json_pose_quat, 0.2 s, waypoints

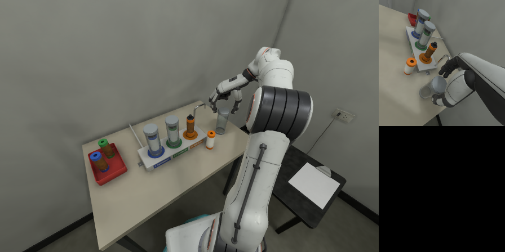R 574 -222 162, -1 0 -100, 48 88 0, 73, tips 22 19 177, 33 113 178, 9 114 178, -14 57 94, -30 55 84. Camera 22 132 609, 72 -21 -67, -28 -96 0
{"arm": {"position": [0.574, -0.222, 0.162], "rotation": [0.003, -0.245, -0.969, 0.001], "gripper": 0.073, "thumb": [0.022, 0.019, 0.177], "index": [0.033, 0.113, 0.178], "middle": [0.009, 0.114, 0.178], "ring": [-0.014, 0.057, 0.094], "little": [-0.030, 0.055, 0.084]}}

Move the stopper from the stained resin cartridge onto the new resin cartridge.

{"arm": {"position": [0.574, -0.222, 0.179], "rotation": [-0.004, -0.260, -0.965, -0.025], "gripper": 0.059, "thumb": [0.022, 0.028, 0.177], "index": [0.033, 0.105, 0.178], "middle": [0.009, 0.104, 0.178], "ring": [-0.014, 0.057, 0.093]}}
